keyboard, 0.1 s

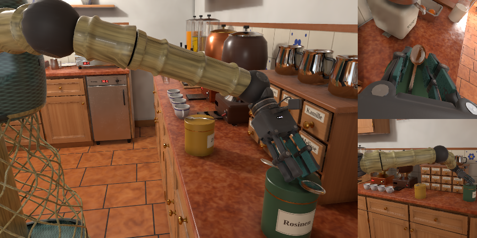R 262 311 520, 31 63 -71, -92 1 -40, 36. Camera 495, 0 35 94, 100 1 0

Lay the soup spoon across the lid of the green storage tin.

> r4 w1
